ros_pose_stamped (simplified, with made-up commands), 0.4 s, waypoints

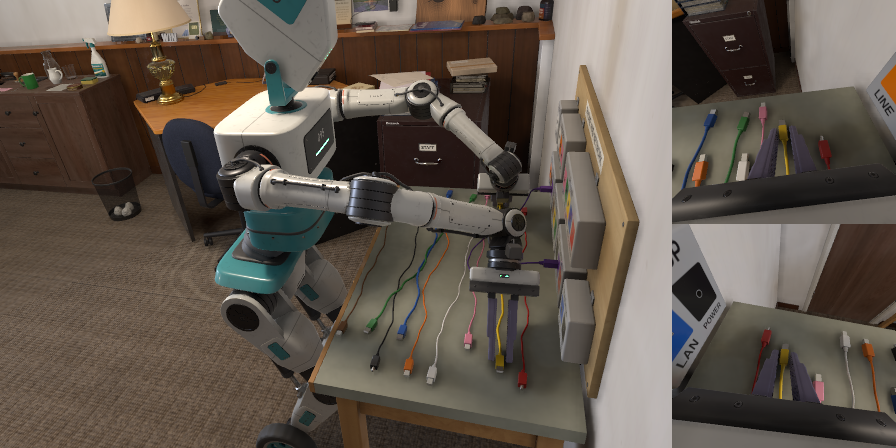R 590 -343 18, 2 -67 -75, -100 -2 0, 21. L 579 260 19, -1 67 -75, 100 2 0, 22. Base. Camera 562 -1076 769, -30 80 -52, 95 29 -11
right_pose: {position: {x: 0.5900, y: -0.3431, z: 0.0175}, orientation: {x: 0.667, y: -0.654, z: 0.255, w: 0.249}}
right_gripper: {position: 0.0211}
left_pose: {position: {x: 0.5788, y: 0.2600, z: 0.0189}, orientation: {x: -0.655, y: -0.666, z: -0.251, w: 0.253}}
left_gripper: {position: 0.0218}
base: {forward: 0.0000, left: 0.0000, turn_left: 0.000}

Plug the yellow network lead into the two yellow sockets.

right_pose: {position: {x: 0.5901, y: -0.3431, z: 0.0177}, orientation: {x: 0.667, y: -0.654, z: 0.255, w: 0.249}}
right_gripper: {position: 0.0000}
left_pose: {position: {x: 0.5788, y: 0.2598, z: 0.0188}, orientation: {x: -0.654, y: -0.665, z: -0.253, w: 0.256}}
left_gripper: {position: 0.0000}
